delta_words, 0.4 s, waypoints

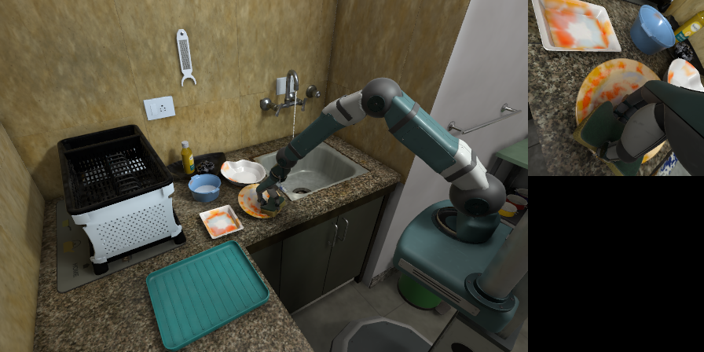R 28 736 851, 24 96 -13, -83 27 48, 35, tips 13 17 125, 21 66 125, 4 67 125. Base. Camera 762, 0 57 82, 100 -1 0

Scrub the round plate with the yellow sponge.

R right 9 down 5 away 13 cw 2 close 15t502511499i500498499m500498500 B500500501
